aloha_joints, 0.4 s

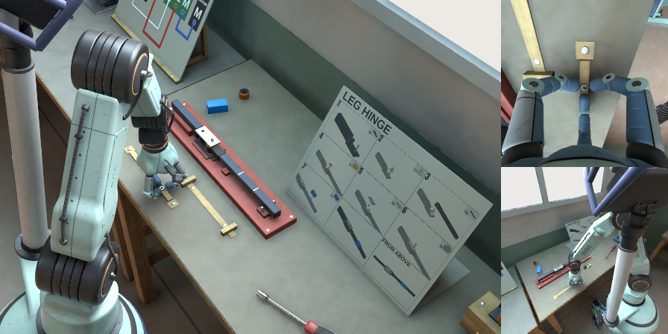R joints -54 15 129 -17 31 -96, 189 294 851, 0 -1 -100, -96 28 0, 18, tips 0 -16 132, 15 9 132, -15 9 133. Torso joints 208. Base. Camera 2 -694 1996, 27 62 -74, 92 -39 1
[-0.945, 0.269, 2.260, -0.292, 0.536, -1.670, 0.13, 0.000, -0.016, 0.132, 0.015, 0.009, 0.132, -0.015, 0.009, 0.133, 0.208, 0.000, 0.000, 0.000]

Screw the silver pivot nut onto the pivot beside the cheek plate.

[-0.945, 0.269, 2.260, -0.292, 0.536, -1.670, 0.04, 0.000, -0.010, 0.132, 0.009, 0.006, 0.133, -0.008, 0.005, 0.133, 0.208, 0.000, 0.000, 0.000]
